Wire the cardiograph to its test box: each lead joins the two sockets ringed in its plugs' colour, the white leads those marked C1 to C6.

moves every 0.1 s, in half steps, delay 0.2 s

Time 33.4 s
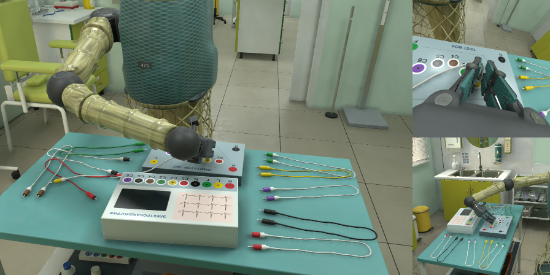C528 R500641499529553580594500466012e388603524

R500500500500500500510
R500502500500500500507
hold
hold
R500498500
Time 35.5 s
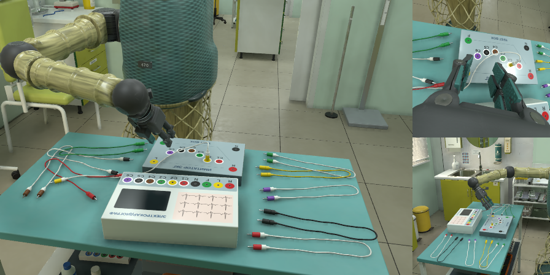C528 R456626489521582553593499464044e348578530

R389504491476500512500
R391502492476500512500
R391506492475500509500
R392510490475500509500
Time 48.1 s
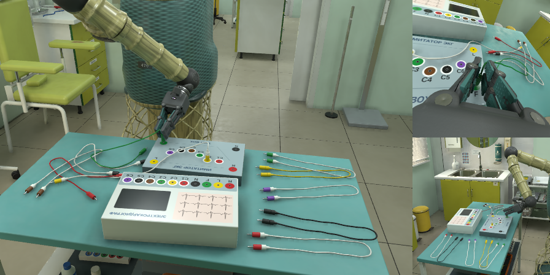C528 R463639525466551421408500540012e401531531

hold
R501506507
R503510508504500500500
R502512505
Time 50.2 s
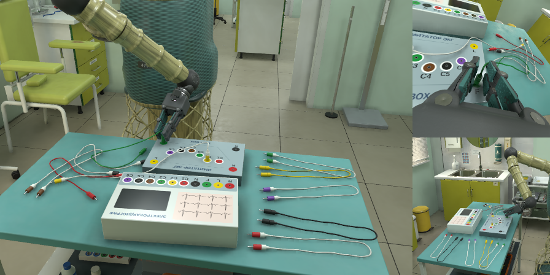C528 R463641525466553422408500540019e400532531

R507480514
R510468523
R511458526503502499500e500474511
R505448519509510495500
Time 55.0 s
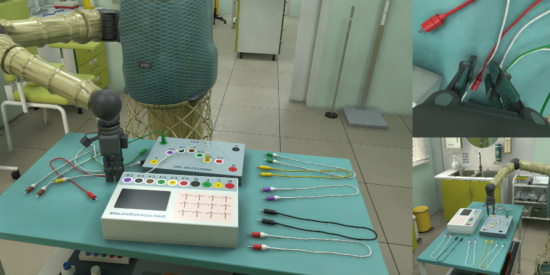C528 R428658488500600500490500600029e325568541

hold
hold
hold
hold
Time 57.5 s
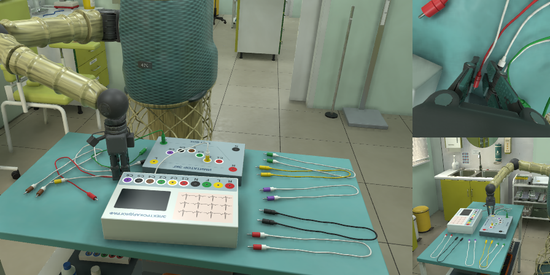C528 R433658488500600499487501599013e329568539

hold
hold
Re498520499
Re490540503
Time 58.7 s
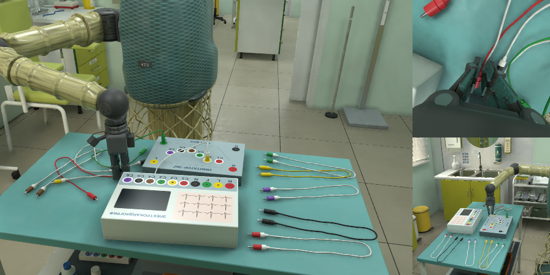C528 R433658488500600500487500599012e326588541

R514444502498490510500
R522424500495482517500
R529410499495472524500
R539400494493466527500e569416468
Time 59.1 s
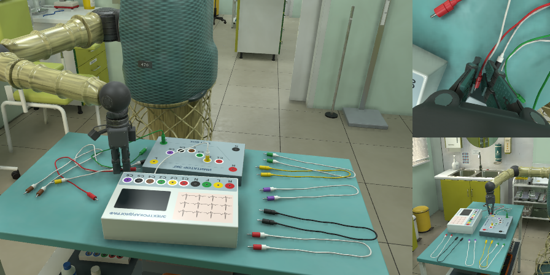C528 R435648488496600499481500598012e330580538

R547400487490464530500e579416470
R556414473486462529500
R569436457484462528500
R583456445482462527500
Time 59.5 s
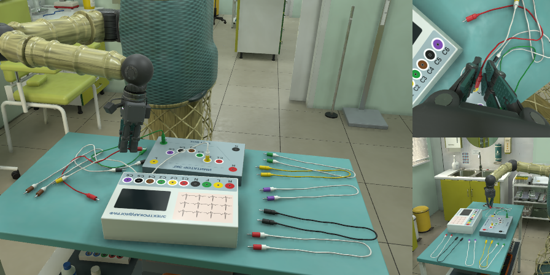C528 R445625485475596487454500589012e346562532

R593474443480462527500
R599486454478462523500
R605492470476462521500e609476486
R612496481475462518500
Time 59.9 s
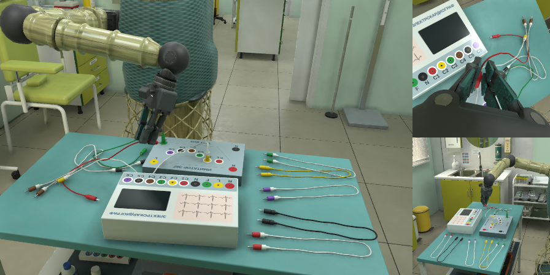C528 R461619475464588469434499575012e371551527

R615500489475462518500
R613502499474462515500
R612504511473462513500e589490504
R608504527471462512500e575504503
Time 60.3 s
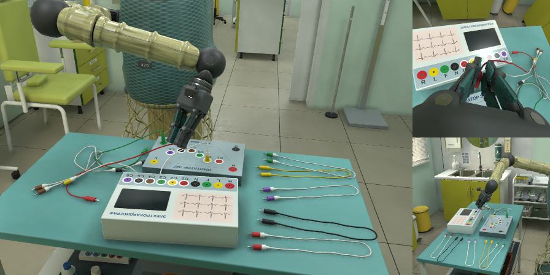C528 R485618471464575445416499554012e394546526

R601508544470462509500
R589516547474466506500
R574528541479472504500
R557542525484480502500
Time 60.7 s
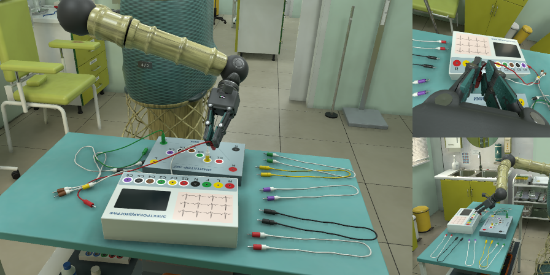C528 R510620478478556420404500526012e410546527

R541552510489486500500e536538497
R527548502496492500500e515554491
R513538501497496501500e500552489
R504522500e497536492
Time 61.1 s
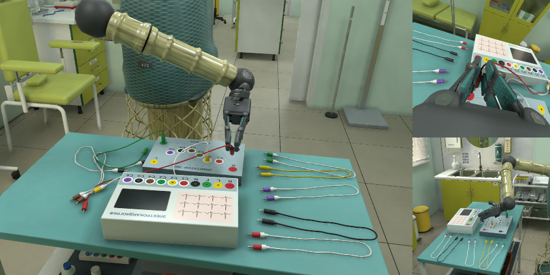C528 R519628482486549414401500516012e418553527

R500508500
R500502500
R500500500
hold
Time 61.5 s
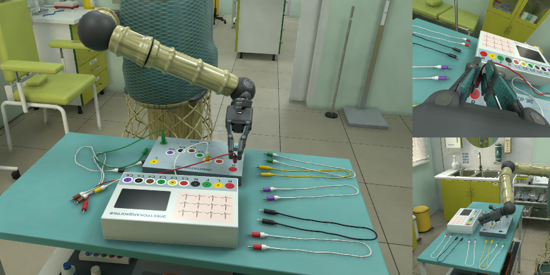C528 R520633482487548413401500515012e418558526

R497504501
R494512504
R491518505
R497516503
R500514500
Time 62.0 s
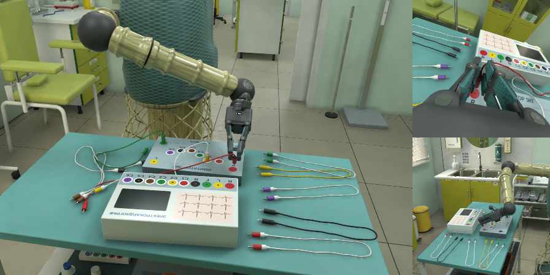C528 R520634482487548413401500515012e418559526

R500512500
R498510499
R498508499
R498506499
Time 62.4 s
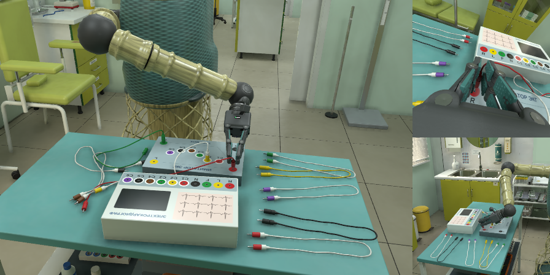C528 R519637482487548413401500515012e418560526

R499506497
R499506497
R499508497
R500508500
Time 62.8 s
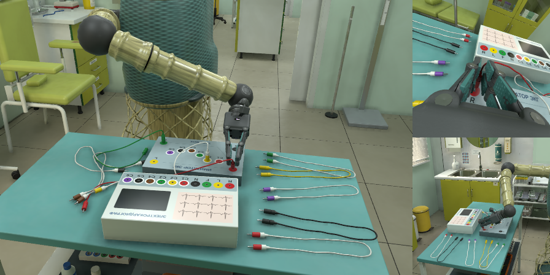C528 R519638482487548413401500515012e418561525

R500508504
R501506507503500499500
R502506512504498500500
R502504516506498500500
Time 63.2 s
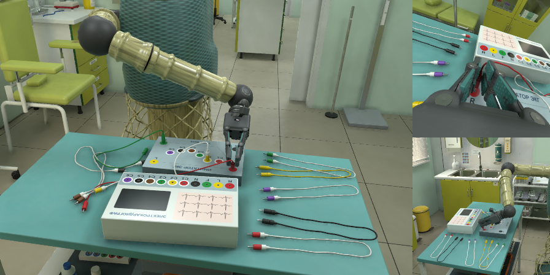C528 R519638482487547413401501515012e418561525

R504504521508500501500
R504504521511500500500
R503506519
R501508513507500499500
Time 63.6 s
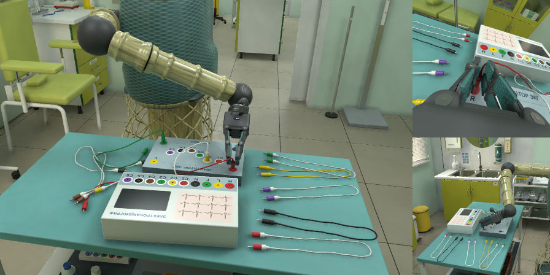C528 R519638484487550414401500515013e417561525

R502508512506500500500
hold
hold
hold
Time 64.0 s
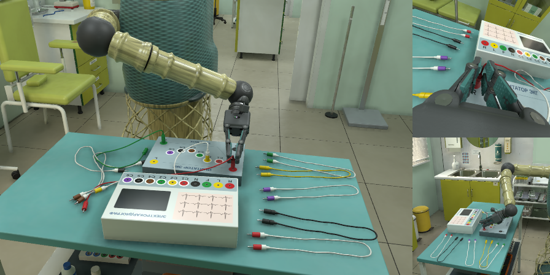C528 R520639486487552415401500515012e417562525

hold
R501506503
R500510500
R500514500
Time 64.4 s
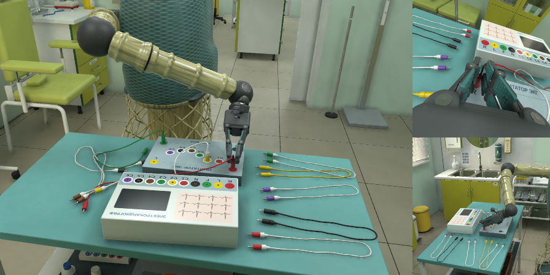C528 R520639486487552415401500515012e417562525

R501516498
R501520498
R499522497
R499520497
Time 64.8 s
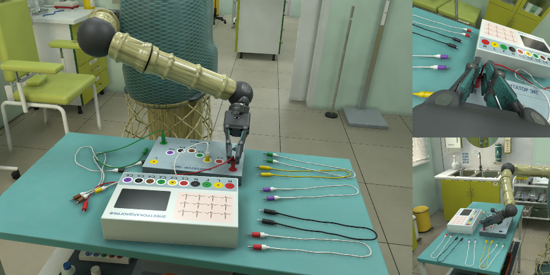C528 R520639486487552416401500515012e417562525

R499516497
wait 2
R501510498
R500504500
R500500500
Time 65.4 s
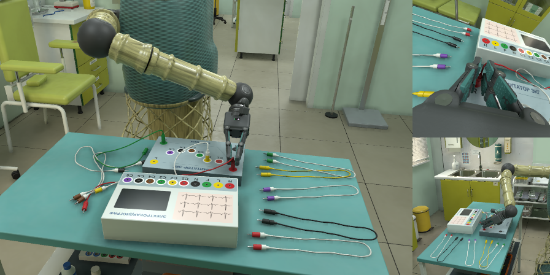C528 R520640486487552416401500515012e417563525

R500498500
R500500500
R500502500501500498510
R500502500500500500507
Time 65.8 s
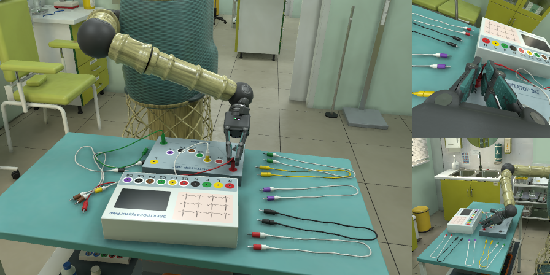C528 R520640486487553416401500515012e417563525

hold
hold
R499498502
R501490509
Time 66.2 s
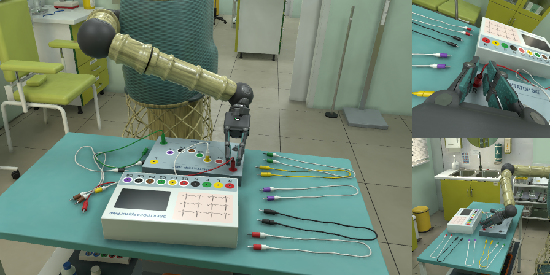C528 R520641486487553416401500515019e417563525

R504480517
R504464528503498499500
R504452532503494499500e488464504
R497440523506484500500
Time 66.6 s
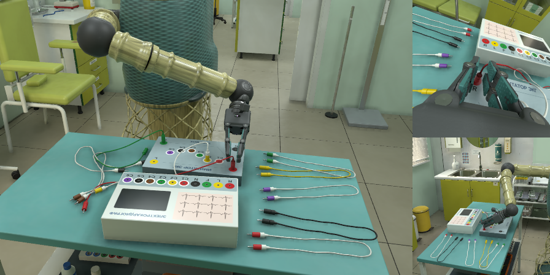C528 R520635490488554416401500514019e417560525

R491432511513472501500
R475438498517462501500
R457450493519456501525
R436472487521450502500
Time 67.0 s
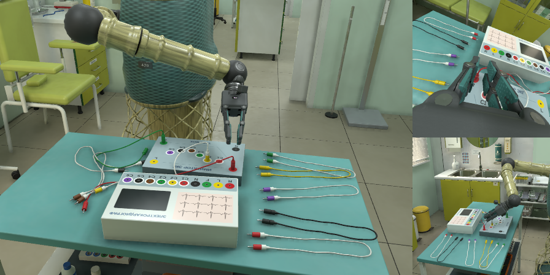C528 R518623492503560420400499495019e403551525

R420490484522448505500
R404500480523446507500
R400502481524444510500
R400502481521444511500e367464545
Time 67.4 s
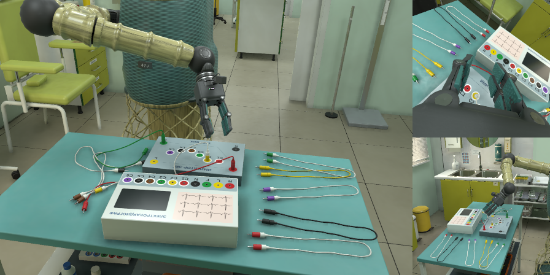C528 R502619490528572436409499459044e370547528

R406502481519446512500e407426553
R414500482516450513500e436418551
R421498483514456514500e441460538
R421500483514458514500
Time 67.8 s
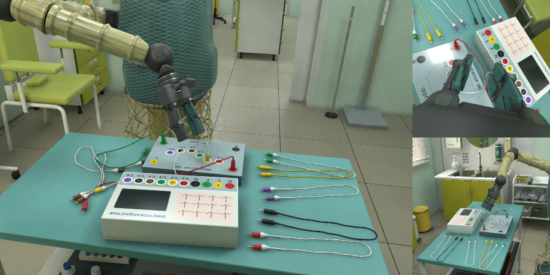C528 R480619486542583463435499424044e348534538

R416502483513454516500
R413502481510452517500
R408500482509450521500
R400502481508446523500
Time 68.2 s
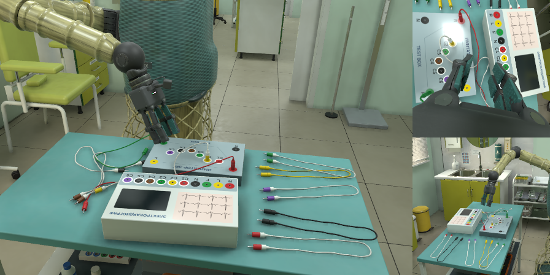C528 R464619483541589482460500408044e335540542

R401506479505444524500
R403514479503442525500
R414526482500442526500
R426542485498444527500
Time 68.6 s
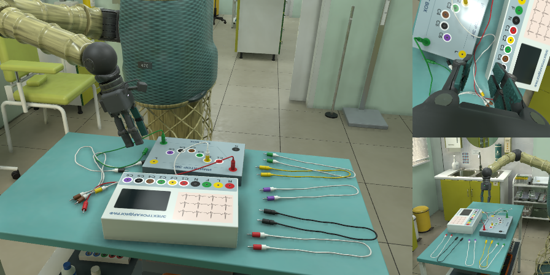C528 R443621478529596500501500400044e328547544

R439558486494444526500
R453572489492446525500
R464576492491452522500
R476568495491460518500
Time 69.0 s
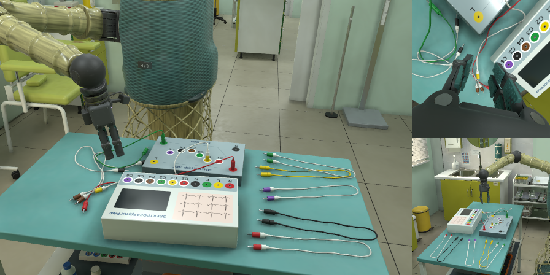C528 R429634476509600504545500411044e329551543

R486552497493470512500
R492534499494480508500
R496518498496490505500
R498508499
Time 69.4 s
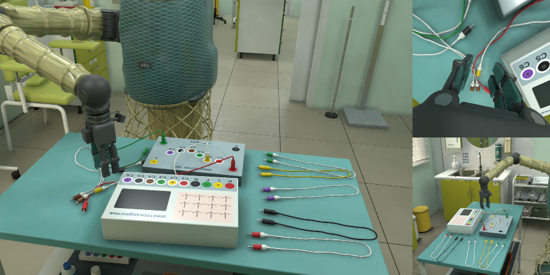C528 R426644475500600500562500422044e331554541

hold
hold
R502500501501500498473
R506510502504498495500
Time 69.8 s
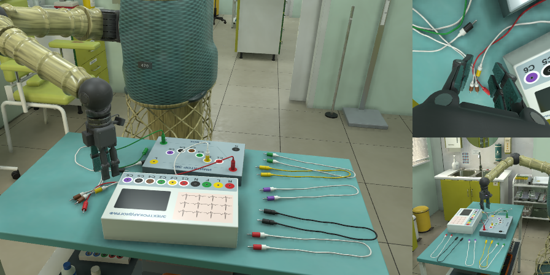C528 R425645475500600500563500422044e331554541

R509520504507498492500
R514530503508500490500
R514532503508500490500
R511530505
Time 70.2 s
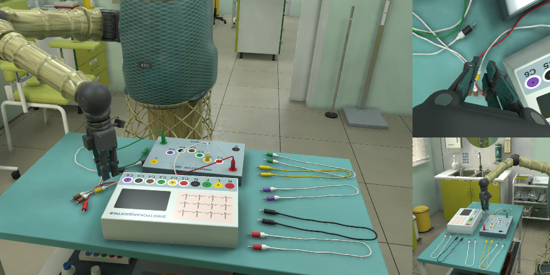C528 R427649475505600504563500423017e330559540

R506526502
R504522502501500498500
R504518500
R507512494
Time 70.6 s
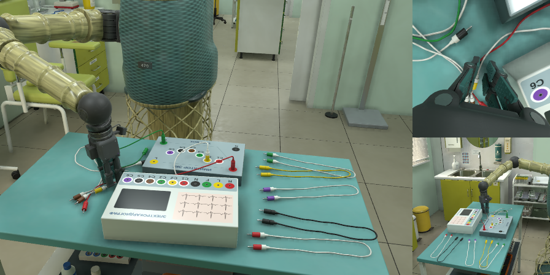C528 R429655476508599507563500423017e331563539

R511504489
hold
R500498500
hold
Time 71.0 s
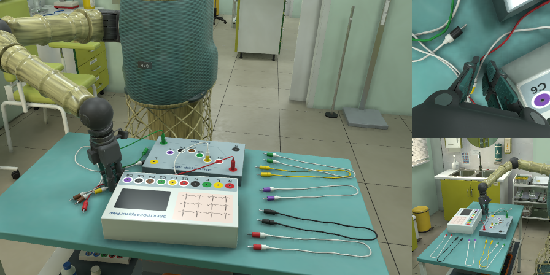C528 R431656475508599507563500423017e332564538

hold
hold
R500500500
hold
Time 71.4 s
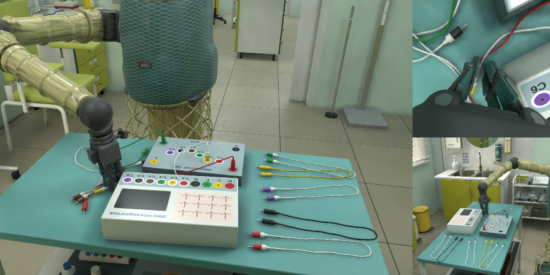C528 R430656475508599507563500423017e332564538

hold
hold
R498502499500502500500
R494504500501506498504
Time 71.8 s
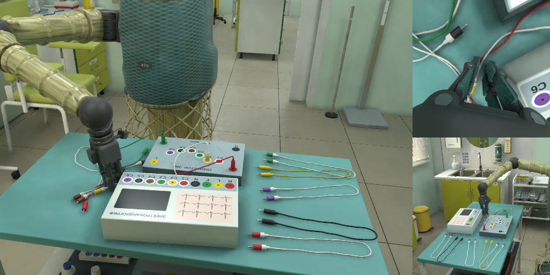C528 R430656475508599507563500423017e332564538

R490504504
R487502510
R487500505
R484502496
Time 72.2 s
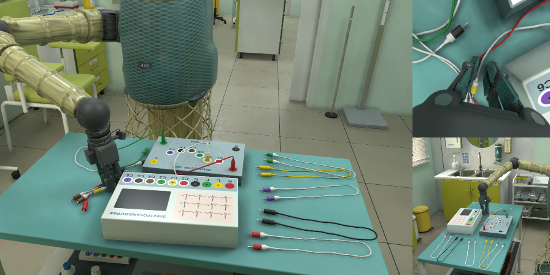C528 R428657476509599507561500421021e330565539

R486504488
R490504487
R495502491
hold
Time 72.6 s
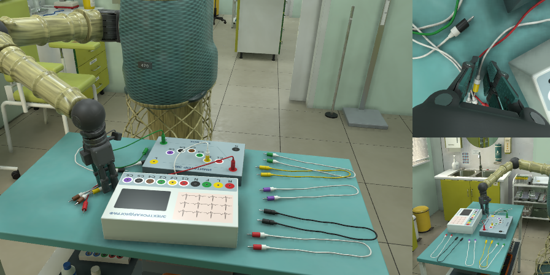C528 R425658474509599507561500421021e329565540

hold
hold
hold
R497500501500496500500
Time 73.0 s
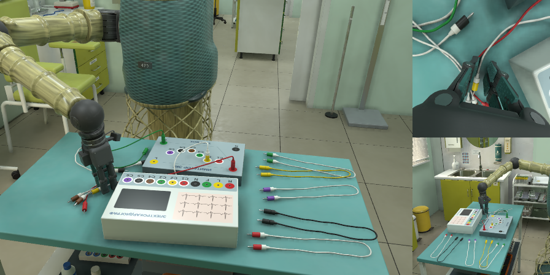C528 R425658474509599507561500421021e329565540

R497500503500492500500
R496500505500492500500
R494500504500492500500
R492502499500494500500
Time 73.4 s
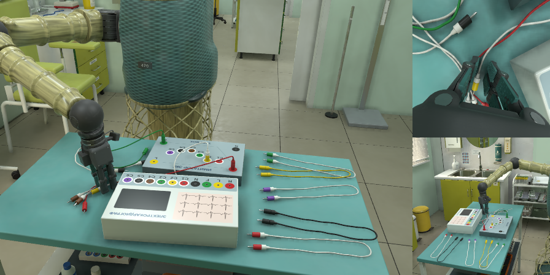C528 R424658474509599507565500424021e328565540

R492502494
hold
R499504497
R499504497500500500479
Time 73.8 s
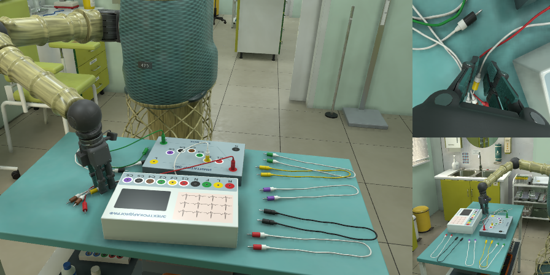C528 R423658474509599508567500425021e328566540

hold
hold
R500502500
hold
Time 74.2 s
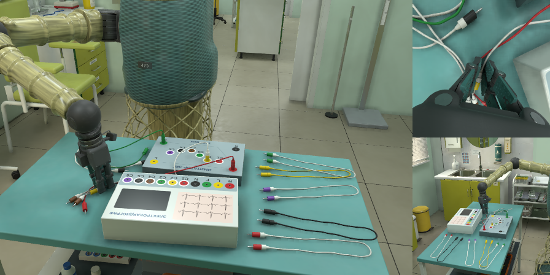C528 R423658473509599508567500425012e328566540

hold
R502500501
R502490501
R502476501503500499500
R504454500505504493500
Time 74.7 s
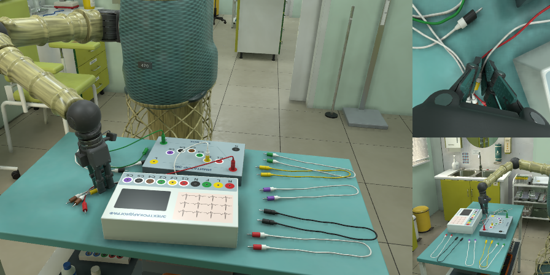C528 R423657473509599508567500425011e328565540

R512438498510508487500
R521422496517512479500
R530412495522516472500
R536406495524520467500
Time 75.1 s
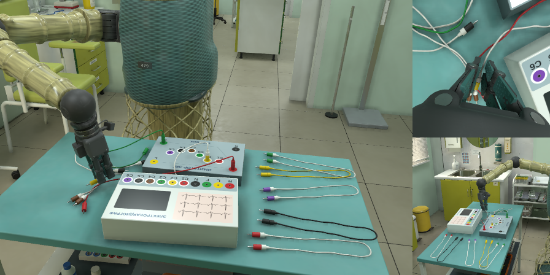C528 R425644473519597514562500422012e326563542

R545406497526522463500
R564420498526522459500
R582444499524524458500
R598464497522524457500
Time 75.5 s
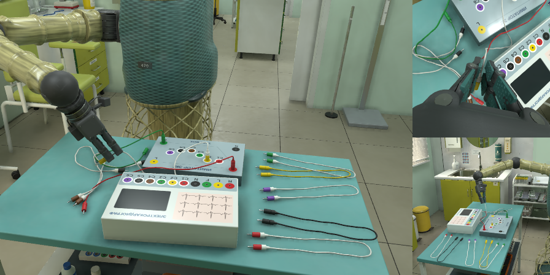C528 R435625472546585526549500413011e325567542

R605480491520522456500
R605492476518522456500
R602500462516524457500
R594504454513522458500
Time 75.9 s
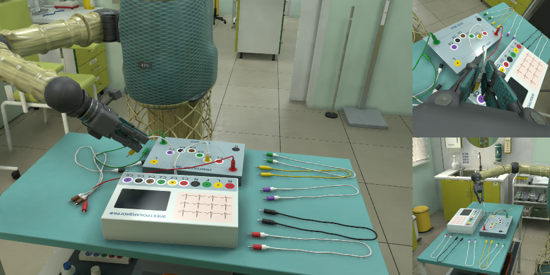C528 R456619469573562527535500406012e329581538

R585508455510520461500
R573514465506516470500
R557518478504512480500
R537520489502508490500
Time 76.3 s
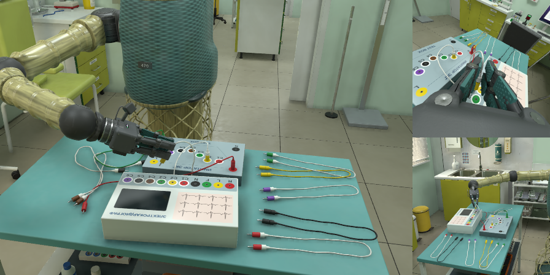C528 R474621460590539520522500402012e339600535

R517522496500504496500
R504514500
hold
R502500501
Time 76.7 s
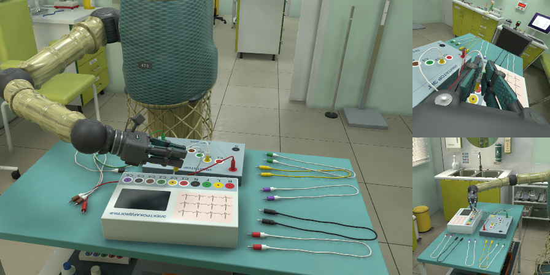C528 R479625459593534517518500402012e342605535

hold
hold
hold
R497508497
R492516493
